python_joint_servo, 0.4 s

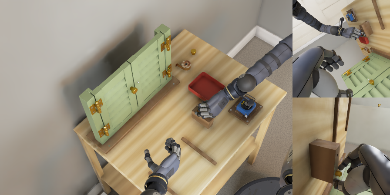R joints 57 59 -86 123 21 -24 -19, 504 -104 67, 81 9 -58, -11 99 0, 10, tips 15 29 124, 15 65 125, 6 43 74, -10 41 66, -21 39 59. L joints 73 79 -63 109 145 -55 -149, 505 228 310, 77 -58 -29, 64 74 22, 55, tips 15 -11 124, 21 -82 125, 4 -82 125, -13 -83 121, -28 -84 109. Torso joints 637. Base. Camera 202 681 1481, 31 -44 -84, -87 -49 -7
right.servo_j([0.995, 1.022, -1.494, 2.153, 0.362, -0.415, -0.338])
right.gripper.move(0.010)
right.move_thumb(0.015, 0.029, 0.124)
right.move_index(0.015, 0.065, 0.125)
right.move_middle(0.006, 0.043, 0.074)
right.move_ring(-0.010, 0.041, 0.066)
right.move_little(-0.021, 0.039, 0.059)
left.servo_j([1.281, 1.378, -1.102, 1.909, 2.535, -0.968, -2.604])
left.gripper.move(0.055)
left.move_thumb(0.015, -0.011, 0.124)
left.move_index(0.021, -0.082, 0.125)
left.move_middle(0.004, -0.082, 0.125)
left.move_ring(-0.013, -0.083, 0.121)
left.move_little(-0.028, -0.084, 0.109)
torso.move(0.637)
base.move(0.000, 0.000, 0.000)

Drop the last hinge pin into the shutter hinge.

right.gripper.move(0.001)
right.move_thumb(0.015, 0.035, 0.124)
right.move_index(0.016, 0.057, 0.125)
right.move_little(-0.021, 0.039, 0.060)
left.move_index(0.021, -0.081, 0.125)
left.move_little(-0.028, -0.085, 0.109)
